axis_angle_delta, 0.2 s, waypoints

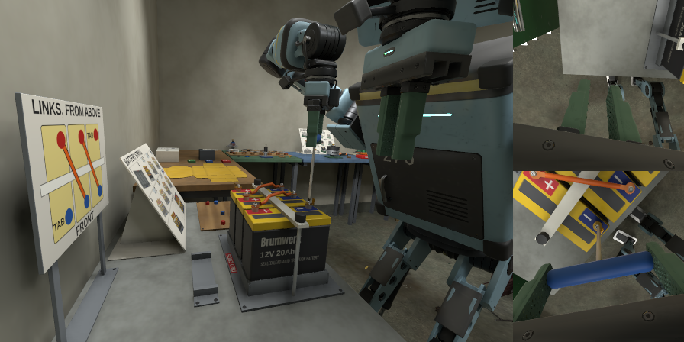R 383 -77 324, -1 0 -100, -72 -70 0, 99. L 471 176 334, -1 0 -100, -34 -94 1, 20. Base. Camera 751 364 352, -44 -88 -19, -90 44 5

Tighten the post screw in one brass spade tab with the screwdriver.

right position: 0.0 0.0 0.0; rotation: 0.02 -0.01 1.00 17.4; gripper: 8.9
left position: 0.0 -0.1 0.0; rotation: -0.12 -0.31 0.94 0.2
base: 0.0 0.1 0.0
